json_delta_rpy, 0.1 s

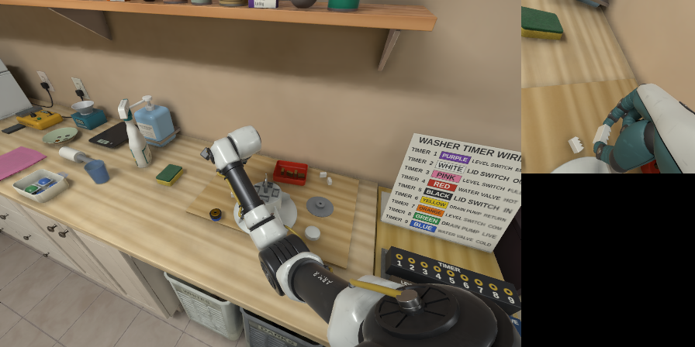R 617 -329 1011, 1 0 -100, 97 -26 1, 11, tips 15 29 124, 15 65 125, 7 44 65, -10 41 57, -21 40 52. Base. Head -35 40. Camera 64 -53 1537, 62 -44 -65, -57 -82 0

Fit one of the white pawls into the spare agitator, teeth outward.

{"arm": {"position": {"x": -9.5, "y": -9.1, "z": 7.3}, "rotation": {"roll": -0.1, "pitch": 0.0, "yaw": 7.0}, "grip": 0.00, "ring": {"ring_x": -0.9, "ring_y": 0.8, "ring_z": -0.3}}}
